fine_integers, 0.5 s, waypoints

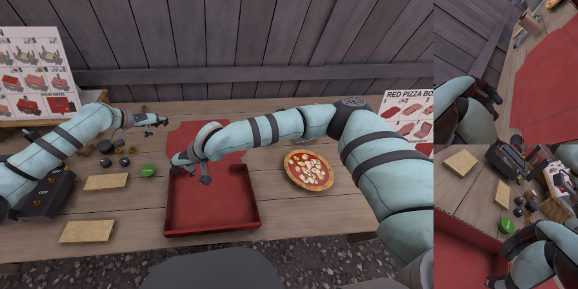R 402 48 90, 0 0 -100, 41 91 0, 30, tips 13 18 105, 17 60 105, 3 61 105. L 594 141 102, 24 -20 -95, -38 88 -29, 31, tips 13 -9 91, 13 -70 91, 5 -37 63. Base. Head -8 44. Camera 136 -10 551, 62 -10 -78, -14 -99 2
40230,4839,8978,-6572,-30719,10,2981,1279,1804,10480,1743,6033,10521,302,6058,10515,59371,14129,10154,-6278,28524,-3759,3129,1297,-923,9109,1299,-6961,9124,527,-3664,6283,0,0,0,-1384,7688

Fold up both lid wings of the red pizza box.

36032,10678,6737,-750,-31427,32,2917,1288,1864,10460,1745,6018,10519,300,6053,10518,62297,11606,8209,-3844,27841,-5217,3135,1294,-862,9122,1244,-6939,9179,529,-3667,6295,-9,0,0,-1379,7689
